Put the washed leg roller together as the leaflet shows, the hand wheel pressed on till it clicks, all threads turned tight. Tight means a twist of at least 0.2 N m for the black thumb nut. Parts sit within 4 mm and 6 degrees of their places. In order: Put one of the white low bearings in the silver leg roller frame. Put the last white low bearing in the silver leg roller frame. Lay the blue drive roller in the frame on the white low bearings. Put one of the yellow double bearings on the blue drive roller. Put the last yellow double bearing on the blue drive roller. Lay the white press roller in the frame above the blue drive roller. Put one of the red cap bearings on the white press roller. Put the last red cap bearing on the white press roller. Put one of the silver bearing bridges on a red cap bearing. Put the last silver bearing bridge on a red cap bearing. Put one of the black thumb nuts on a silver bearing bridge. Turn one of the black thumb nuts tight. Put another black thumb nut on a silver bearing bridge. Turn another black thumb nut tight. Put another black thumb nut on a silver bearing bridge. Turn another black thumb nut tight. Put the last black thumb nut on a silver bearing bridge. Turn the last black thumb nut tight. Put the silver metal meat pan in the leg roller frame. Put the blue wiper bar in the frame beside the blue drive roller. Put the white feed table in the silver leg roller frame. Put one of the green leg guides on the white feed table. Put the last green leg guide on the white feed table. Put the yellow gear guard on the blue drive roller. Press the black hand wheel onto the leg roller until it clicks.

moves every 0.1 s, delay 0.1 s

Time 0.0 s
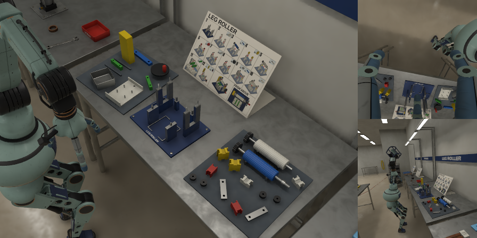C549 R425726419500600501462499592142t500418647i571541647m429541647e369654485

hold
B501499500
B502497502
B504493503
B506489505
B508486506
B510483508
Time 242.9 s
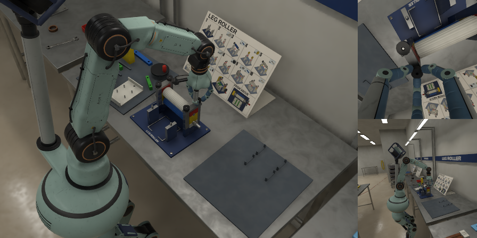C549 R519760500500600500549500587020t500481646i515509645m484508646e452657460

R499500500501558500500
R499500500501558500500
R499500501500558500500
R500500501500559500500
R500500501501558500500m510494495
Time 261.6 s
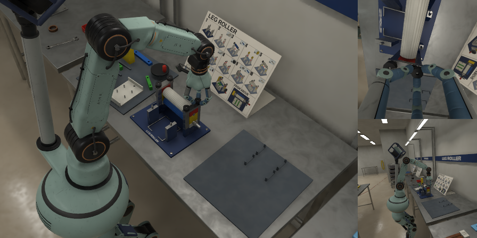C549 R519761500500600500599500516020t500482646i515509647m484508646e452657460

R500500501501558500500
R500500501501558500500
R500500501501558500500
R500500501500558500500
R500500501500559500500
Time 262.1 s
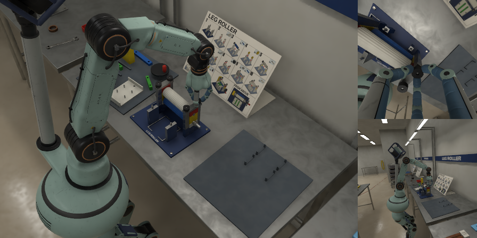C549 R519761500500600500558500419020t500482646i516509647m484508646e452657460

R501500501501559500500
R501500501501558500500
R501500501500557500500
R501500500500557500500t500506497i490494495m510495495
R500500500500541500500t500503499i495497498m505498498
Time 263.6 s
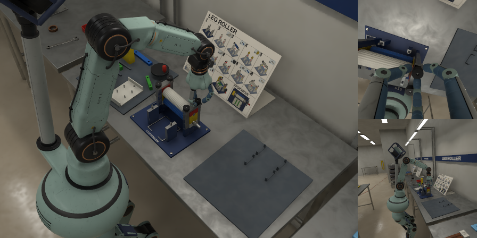C549 R519761500500600500563500423028t500478646i519511647m481511647e452657460

R500500500499446499500
R500500500500446500500
R500500500500446500500
R500500500500446500500i500500499
R500500500499446500500
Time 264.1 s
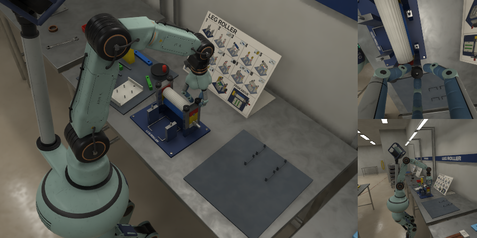C549 R519761500501600501599499515029t500477646i519511647m481512647e452657460

R500500500499445500500
R500500500499445500500
R500500500500445500500
R500500500500445500500
R500500500499446500500
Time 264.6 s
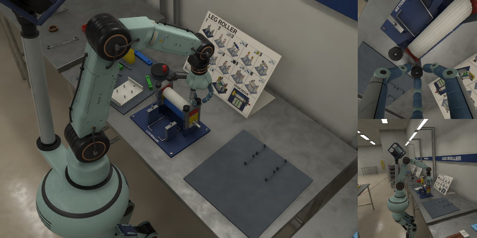C549 R519761500500600501537499593029t500477646i519511646m481512647e452657460

R500500500499445500500
R500500500500445500500
R500500500500447500500t500502500i499499500m502498500
R500500500500462500500t500504500i497498500m504497500
R500500500500483500500t500504500m504497500
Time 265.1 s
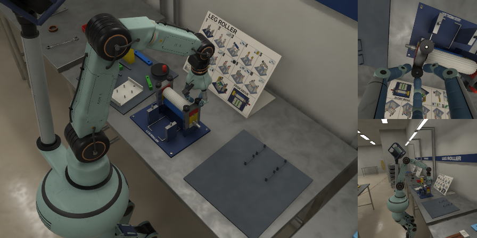C549 R519761500500600500441500581027t500478646i519511646m482511647e452657460

Rt500502500i496498500m505497500
Rt500499500i496498500
Rt500503499i498498499m503498498
Rt500507498i494496497m507496496
Rt500510496i490494494m511494493
R500500500500516500500t500515493i483490490m518490489
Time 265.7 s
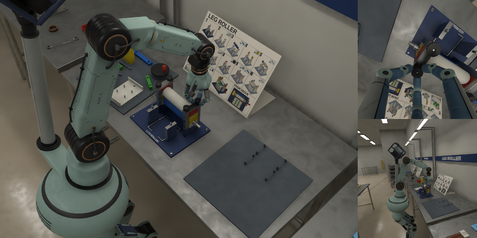C549 R519761500500600500435500576020t500481646i516509646m485508646e452657460

R500500500500539500500t500520489i476487484m524486483
R499500500500551500500t500519490i477487485m523487485
R499500500500554500500t500518491i478488486m522488486
R499500500500554500500i477487485m524488485
R499499500501554500500
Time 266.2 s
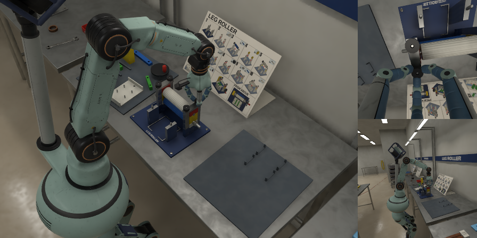C549 R519761500500600500519500598018t500482646i515509646m486507646e452657460

R499499501501554500500t500519490i477486485
R499500501500554500500
R499500501500555500500
R499500501501555500500
R499500501501555500500
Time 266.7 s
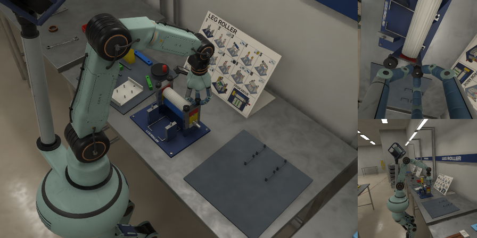C549 R519761500500600500594500534018t500482646i515509646m485507646e452657460

R500500501501554500500
R500500502501546500500
R500499502500533500500
R500499501500528500500i476489485m522484484
R500500501500526500500t500517491i474492485m521482484
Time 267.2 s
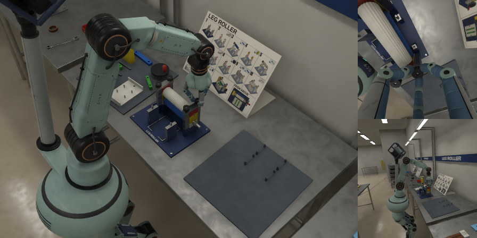C549 R519761500500600500591500458018t500483645i517505645m488512646e452657460

R500499501501526500500
R501499501501525499500i473493484m520480484
R501500501500525499500
R500499501500526500500i473494484m519479484
R500499501500525500500
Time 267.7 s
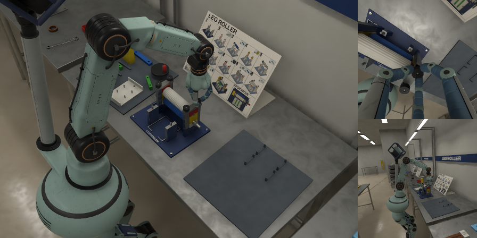C549 R519761500500600500560500420018t500483645i517505645m488511646e452657460

R501499501500525500500i472495484
R500499501501520500500
R500499501501514500500
R500499501500510500500i471496484m519478484
R500499501500509500500
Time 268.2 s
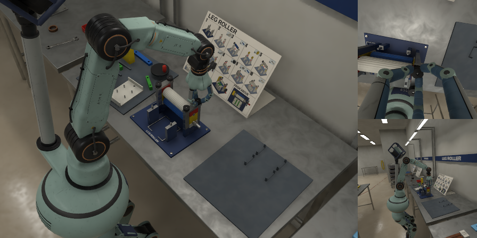C549 R519761500500600500531500405018t500483645i517506645m488511646e452657460

R500499501500509500500i471497484m518477484
R500499501500509499500
R500499501500509499500
R500499501500509500500t501517491i471498484m518476484
R500499501500508500500
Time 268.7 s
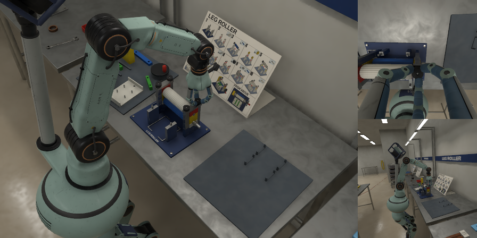C549 R519761500500600500515499401018t500483645i516506645m487511646e452657460

R500500500500498500500
hold
Rt501517491i470498484m518475483
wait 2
Rt501511495i480497490m515485490
Rt500503499i495500498m503496498
Rt500498500i501501500m499501500
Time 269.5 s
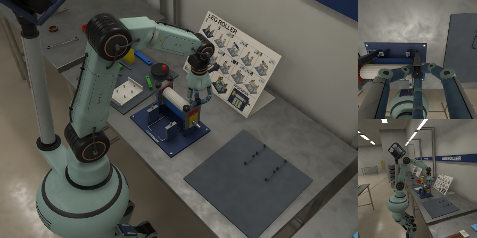C549 R519761500500600499517499402019t500483646i516507646m486510646e452657460

Rt500497500i503502500m497501500
Rt500496500i503503500m496501500
Rm497500500
Rt500499500m497501500
Rt500499500i501501500m497500500
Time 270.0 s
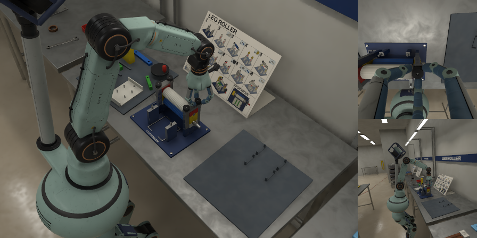C549 R519761500500600500517499401028t500478646i520510646m482512646e452657460

R500497500t500498500i501502500
R500489500m498500500
R500478500t500498501i501501501
R500466500
R500459500
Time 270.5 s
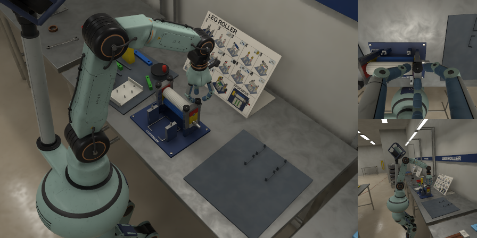C549 R519752500500600500517500401033t500475647i522512647m479513646e449656458

R499457499
R500461500
R500471500
R500483500
R500492500
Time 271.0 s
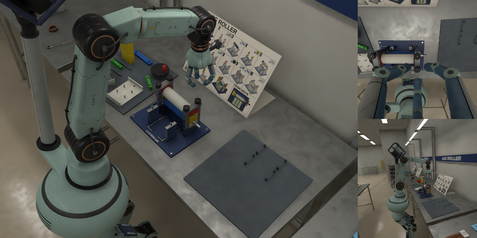C549 R519734500500600500517500401033t500475647i522512647m479513646e445654456

hold
hold
hold
B499503500
B496509500
B492517500
